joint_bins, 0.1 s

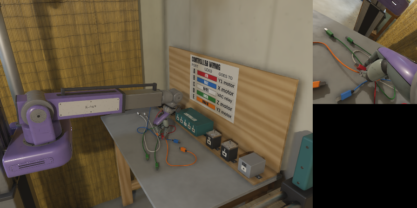R joints -10 82 183 3 -112 -160, 609 87 56, 12 -14 -98, -98 11 -13, 0, tips 15 39 123, 16 62 122, 7 32 70, -8 29 64, -17 31 57. Torso joints 709. Base. Camera 245 -960 716, 28 88 -39, 95 -32 -4

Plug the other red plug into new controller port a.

128 128 128 128 128 128 0 128 127 128 128 129 128 128 128 128 128 128 128 128 128 128 128 126 142 128
